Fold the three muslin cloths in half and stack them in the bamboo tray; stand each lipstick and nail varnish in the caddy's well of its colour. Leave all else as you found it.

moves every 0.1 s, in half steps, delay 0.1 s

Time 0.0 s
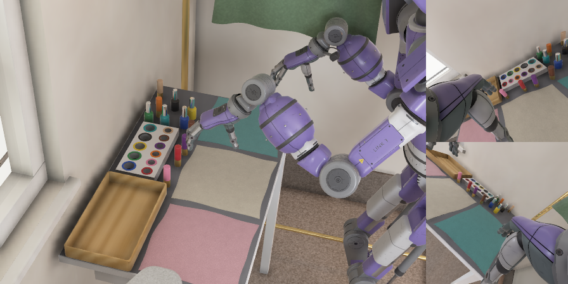C538 R571780679500600500400500509096t515488623i521606624m504606625r487607622e652774661 L508770594500600500600500491096t515512623i521394624m504394625r487393622e584756550

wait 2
R497500497499496502500
R494500493501490503500
R491498490502484505500
R486498486501478509500
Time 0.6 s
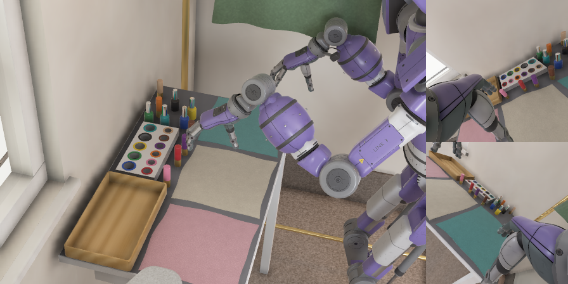C538 R570780678499600500400499505096t515488623i521606624m504606625r487607622e652774661 L508770594500600500600500491096t515512623i521394624m504394625r487393622e584756550

R484496481500474511500
R481496476501468513500
R478494473503462516500
R476490467501458520500
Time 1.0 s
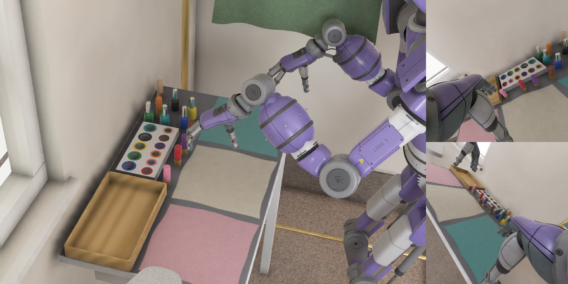C538 R566779674490600500402491484096t515488623i521606624m504606625r487607622e653773664 L508770594500600500600500491096t515512623i521394624m504394625r487393622e584756550

R476486463499456525500
R476482461499454530500
R477478459498454533500
R480474458497454537500
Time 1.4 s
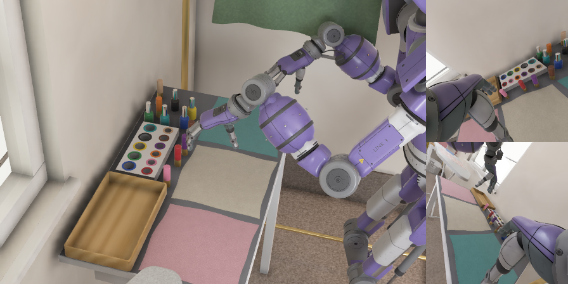C538 R560776666473596495415474454096t515488623i521606624m504606625r487607622e654773668 L508770594500600500600500491096t515512623i521394624m504394625r487393622e584756550

R480466458495456541500e508494524
R480460462494460545500e508492531
R480454467490464548500e509492533
R484450475488470549500e509490531
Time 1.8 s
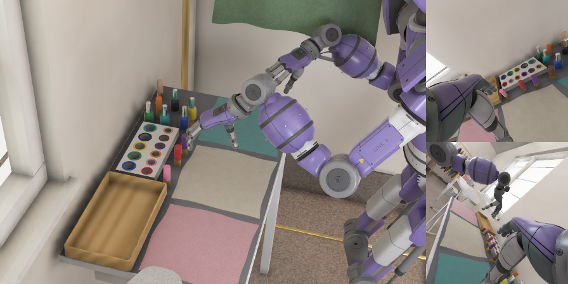C538 R555768657449584480444450433096t515488623i521606624m504606625r487607622e655771674 L508770594500600500600500491096t515512623i521394624m504394625r487393622e584756550

R484442485485478552500e509488533
R484440496483486551500e509488533
R481440510482496549500e509488533
R477440526480504546500e506486534
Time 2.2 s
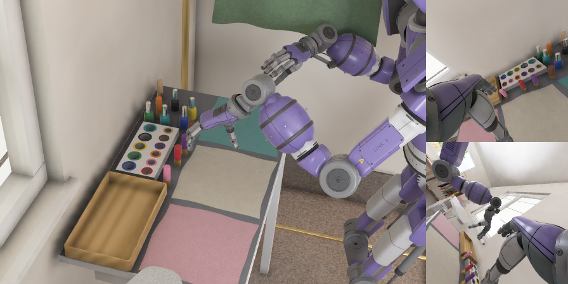C538 R551755654427558463476429434096t515488623i521606624m504606625r487607622e657769681 L508770594500600500600500491096t515512623i521394624m504394625r487393622e584757550

R475444542480512542500e506484534
R472452558480522535500e508484535
R467462571477534528500e509486527
R465472570468548516500e515496499
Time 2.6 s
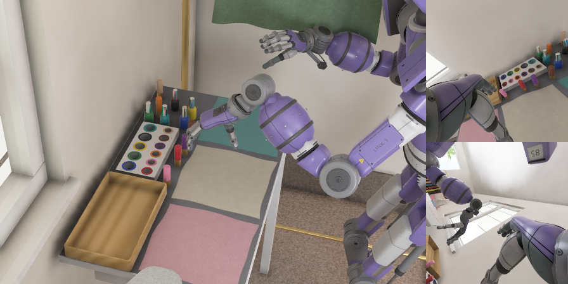C538 R546744662413533464491417445096t515488623i521606624m504606625r487607622e658766688 L508770594500600500600500491096t515512623i521394624m504394625r487393622e584756550

R474484552461558502500e522512459
R487496540453562493500e526522431
R496506545456560487500e522522425
R489518569463562484500e500518438
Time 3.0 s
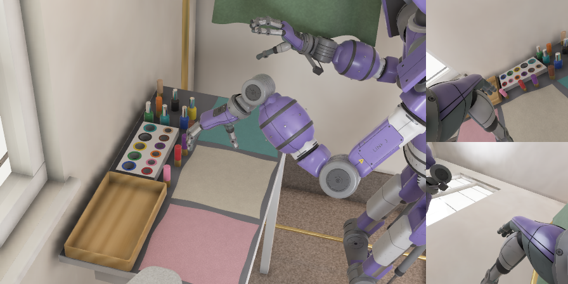C538 R540740676403525496476405479096t515488623i521606624m504606625r488607622e662767684 L508770594500600500600500491096t515512623i521394624m504394625r487393622e584757550

R475536593472562477500e476518457
R471552600480558467500e459518474
R472570590482550457500e449516483
R481578568484540451500e450514485
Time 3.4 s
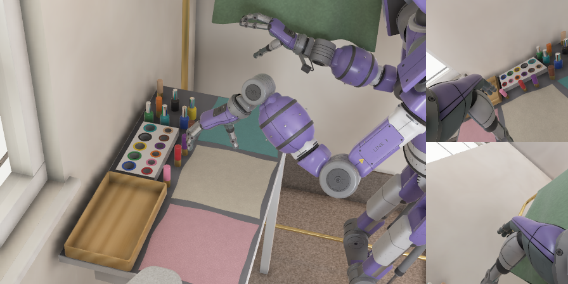C538 R536748694413542526459409508096t515488623i521606624m504606625r488607622e659770675 L508770594500600500600500491096t515512623i521394624m504394625r487393622e584757550

R489582545485528449500e452510486
R495584526485518445500e452508486
R500580506484508447500e453506489
R504572491484500447500e457506490
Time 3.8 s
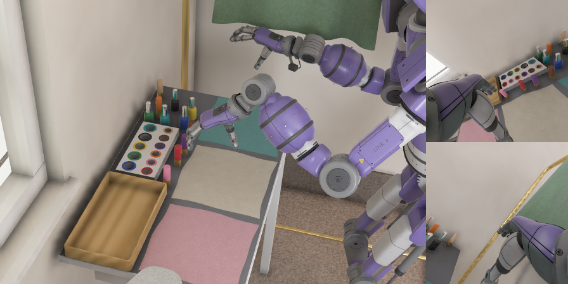C538 R534768705445576535430435530096t515488623i521606624m504606625r488607622e649772672 L508770594500600500600500491096t515512623i521394624m504394625r487393622e584756550

R507566477485494449500e459504491
R508558467484488451500e460502491
R512548464486482458500e466500494
R514538463484482462500e467500496
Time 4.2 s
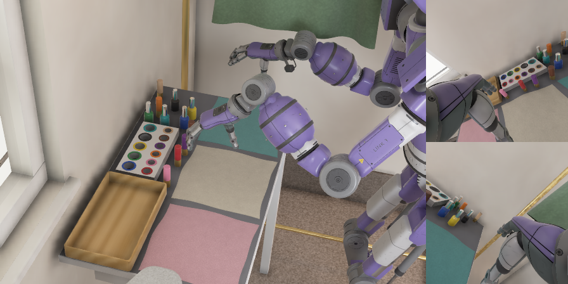C538 R537782699473593523411467530096t515488623i521606624m504606625r488607622e641773670 L508770594500600500600500491096t515512623i521394624m504394625r487393622e584756550

R514528469484484468500e472498500
R515518478484490475500
R515510489482496480500
R515504495482502485500
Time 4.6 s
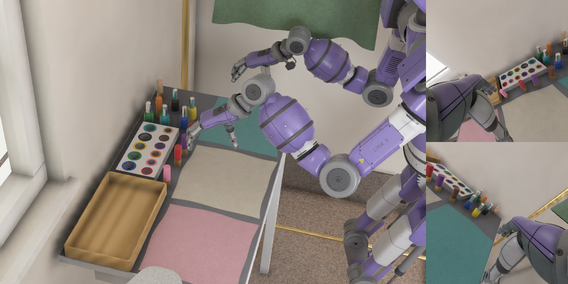C538 R541788693492599511403490523096t515488623i521606624m504606625r488607622e635773670 L508770594500600500600500491096t515512623i521394624m504394625r487393622e584756550

R513500501485504490500e490498515
R510498502488506493500e494498515
R507500503491504495500e496498509
Re497498503
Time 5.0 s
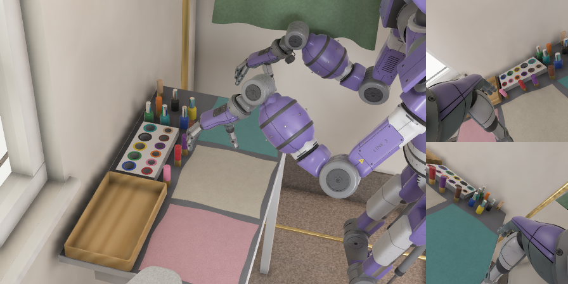C538 R543788692499600501404499527096t515488623i521606624m504606625r488607622e633772673 L508770594500600500600500491096t515512623i521394624m504394625r487393622e584757550

hold
hold
hold
Rt500502501i500498501m500497500r500497500e503498508 L507500511t500498501i500502501m500503500r500503500
Rt500508501i500492501m500492500r500492500e507496515 L512500524500502500500t500492501i500508501m500508500r500509500
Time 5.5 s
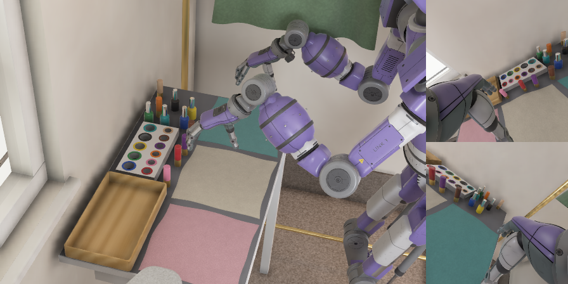C538 R544788692500600500404500527096t515488623i521606624m504606625r488607622e632772673 L508770594500600500600500491096t515512623i521394624m504394625r487393622e584757550

Rt500511501i500489501m500488500r500488500e507496520 L520502538500504500500t500489501i500511501m500512500r500512500e498500506
R500504500t500512500i500487500m500488500r500488500e508496518 L525506548500506500500t500488500i500513500m500512500r500512500e495498502
R500506500t500504501i500499500m500499500r500494500e507498511 L528510556500506500500t500496501i500501500m500501500r500505500e493496506
R500506500t500515501i500493501m500496500r500495500 L530512563500506500500t500485501i500507501m500504500r500505500e491494507
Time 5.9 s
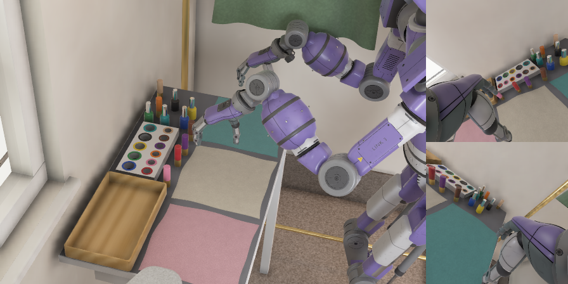C538 R544789692500600500404500527080t515499624i521594625m504595625r488595622e634771677 L511771601500600500599500488080t515501624i521407626m504406625r488406622e584757551

R500506500t500503500i500497500m500496500 L531516565500506500500t500497500i500503500m500504500e490494509
R500508500t500510500i500494500m500496500 L530518561500508500500t500490500i500506500m500504500e488492508
R499508502t500496499i500502499 L529520558501508498500t500504499i500498499e496496516
R499510502t500502500i500499500m500498500 L526522557501506498500t500498500i500501500m500502500e503504527
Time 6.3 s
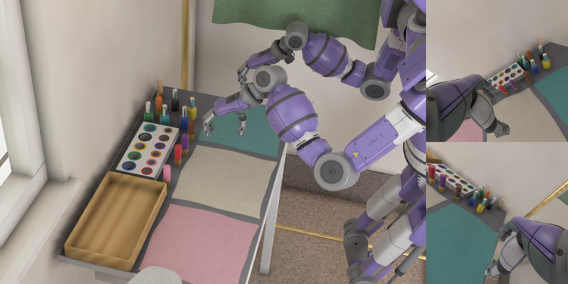C538 R544790692500600500404500527067t515508625i521588626m504590625r488590622e634771677 L518774614500600500599500484066t515492625i521412626m504410625r488410622e582755553

R500510500t500495500i500501500m500499500 L525524559502506501500t500505500i500499500m500501500e507508533
R502510501t500497500 L524526556500506500500t500503500
R500510500 L522528555500506500500
R500512500 L521534553
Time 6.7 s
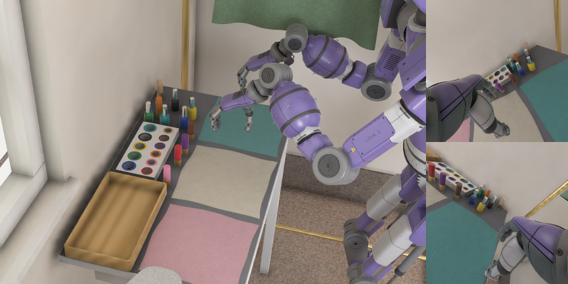C538 R544792692500600500404500527069t515505625i521589626m504589625r488590622e635771677 L523778626500600500598500479068t515494625i521411626m504411625r488410622e583756559

R500514500 L521538553502504501500
R499514502 L519542550502504501500
R499516502 L518548548500504500500
R498516499 L518550548500504500500
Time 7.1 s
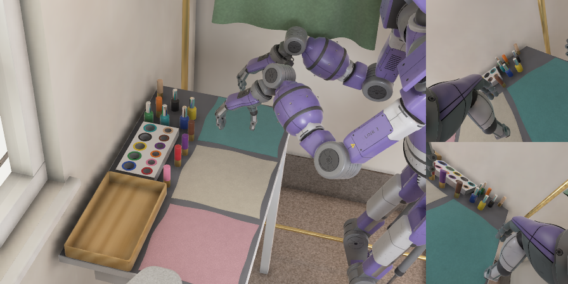C538 R544795693500600500404500527070t515504625i521589626m504589625r488590622e636772676 L527786637500600500597500476070t515496625i521411626m504411625r488410622e586758567

R498516499 L516548542
R500514500 L513542535500502500500
R499510502 L508532524500502500500e500498511
R499506502 L504520517e493494502
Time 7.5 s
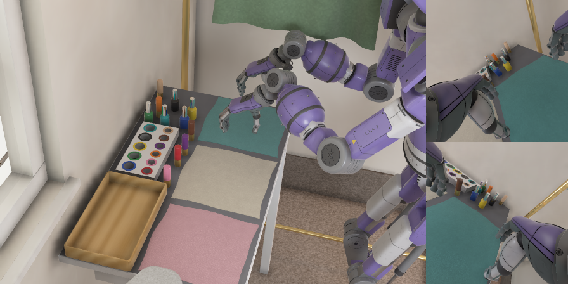C538 R543798693500600500404500527070t515504625i521589626m504589625r488590622e637772676 L530795645500600500597499475070t515496625i521411626m504411625r488410622e588759573

L502510507502502501500
hold
L500500500500500500500
hold
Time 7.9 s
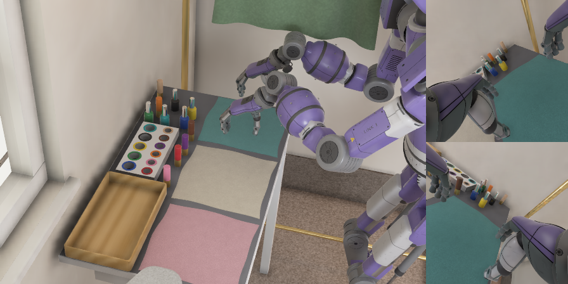C538 R543799693500600500404500527070t515504625i521589626m504589625r488590622e637772676 L531799648500600500596500473070t515496625i521411626m504411625r488410622e588759573

hold
R499508497 L500506500
R499514497 L498514499
R500524500500502500500 L497524501
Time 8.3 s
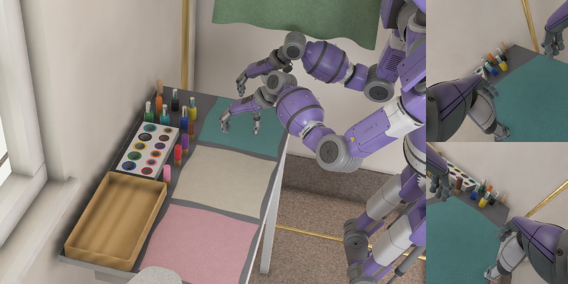C538 R543799693500600500404500527070t515504625i521589626m504589625r488590622e637772675 L531799648500600500596500473070t515496625i521411626m504411625r488410622e588759573

R500528500 L497528501e495498496
R500530500 L497528501500502500500e490494492
R498528499 L496526499e490494492
R498522499e507498503 L497520501e497496497
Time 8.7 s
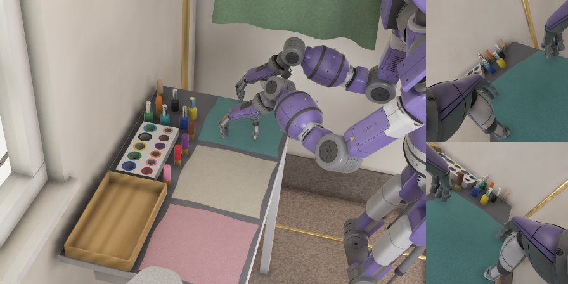C538 R543804693500600500404500528070t515504625i521589626m504589625r488590622e638772674 L530804648500600500596500473070t515496625i521411626m504411625r488410622e587758573

R500516500e509498510 L498516499e501500498
Re507498511
hold
hold
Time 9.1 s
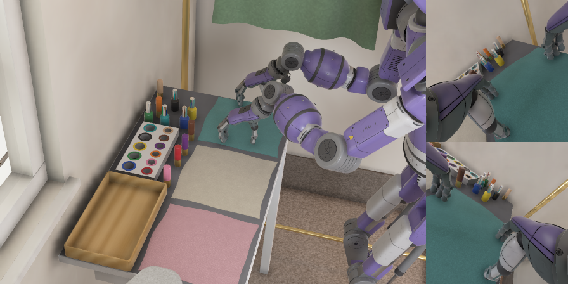C538 R543808693500600500404500528070t515504625i521589626m504589625r488590622e639772675 L530808648500600500596500473070t515496625i521411626m504411625r488410622e586758573

L500500500
R500500500
R500502500 L500502500
R500506500 L500506500
R500508500 L500508500
R500508500 L502508501
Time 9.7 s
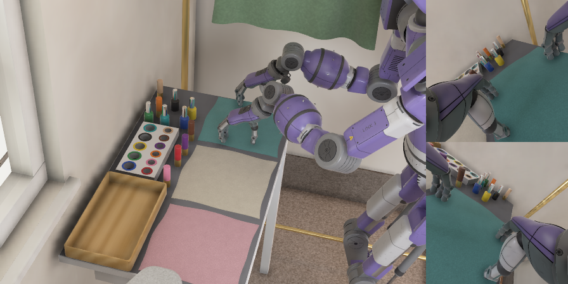C538 R543808693500600500404500528070t515504625i521589626m504589625r488590622e639772676 L530808648500600500596500473070t515496625i521411626m504411625r488410622e587758573

R500508500 L500506500
R500508500500500500500r500498500 L500508500500500500500
Rt500505500i500498500m500498500r500495500 Lt500498500m500501500r500504500
Rt500508500i500496500m500497500r500495500 Lt500493500i500503500m500502500r500505500
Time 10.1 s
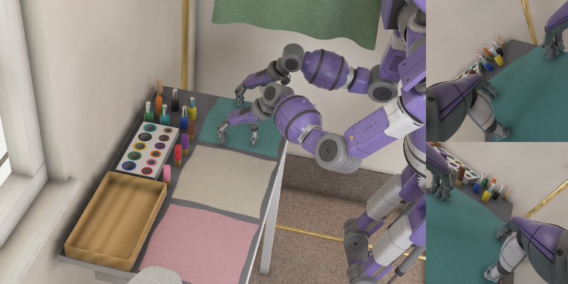C538 R543809693499600500404499528070t515504625i521589626m504589625r488590622e639772675 L530809648500600500596500473070t515496625i521411626m504411625r488410622e587758573

Lt500491500i500504500m500503500
Rr500498500 Lr500503500
Rt500505500r500498500 Lt501494500r500502500
Rt500504500r500498500 Lt501496500m500504500r500503500
Rt500503500i500501500 Lt501497500i500501500
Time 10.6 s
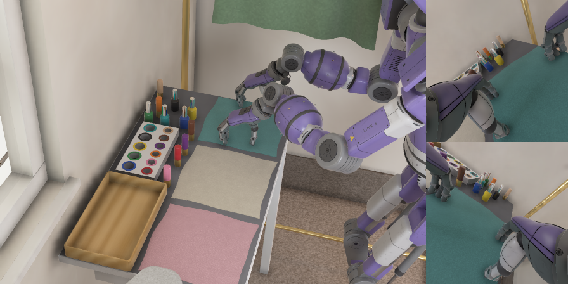C538 R543809693500600500404499528067t515505624i521586626m504589625r488583622e639772675 L530809648500600500596500473066t515493625i521413626m504411625r488417622e587758573

R502508501t500502500r500499500 Lt500498500
Rt500505500i500499500m500497500 Lt501496500i500502500
Rt501515500i500494500m500494500 Lt501486499i500507500m501506500
Rt501526497i500487499m500490499 Lt502474497i500514499m501510499
Rt502534495i500483498m500488499r500499500 Lt502467494i500518498m501513499r500502500
R500506500t502533493i500483497m500488498r500495500 Lt502472493i500519497m500514498r500506500
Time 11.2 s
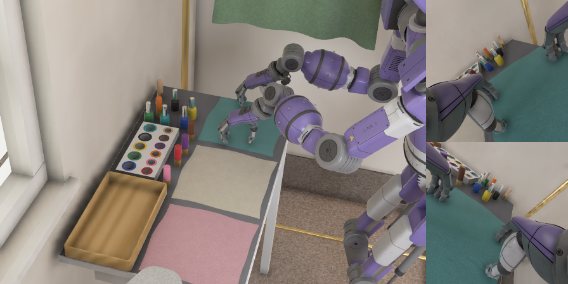C538 R543809693500600500404500528051t515515624i521579625m504582624r488582622e639772675 L530809648499600500596501473043t516478623i521420625m504418624r488418622e587758573

Rt502526493i499483497m500487499r500490500 L501508498t501481494i499519497m500513499r500511500
Rt501514495i499484497m500488499r500488500 Lt501488497i499516497m500512499r500512500
R503504499t501509497i500488497m500489499r500489500 Lt501492498i500514497m500509499r500510500
R502506501t501506499i500491498m500490499r500491500 L503506499t500494498i500511497m500508499r500508500
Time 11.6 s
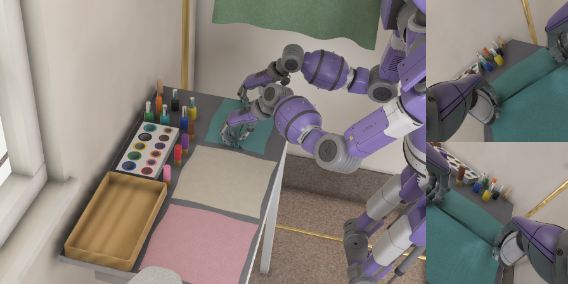C538 R543809693500600500404500528003t517546617i520561622m504568623r488571622e639772675 L529809648499600500596501473002t517453617i520438623m504434623r488430622e587758573

R500506500t501507498i500491498m500492499r500493500 L503508499t500493497i500511497m500507499r500507500
Rt500508498i500490498m500493500r500494500 Lt500492497i500512497m500506500r500506500
Rt500510497i500489497m500494499r500495500 Lt501491497i500513497m500505500r500504500
R502508501t501511496i500487496m500494499r500495500 Lt501490496i499514496m500505499r500504500
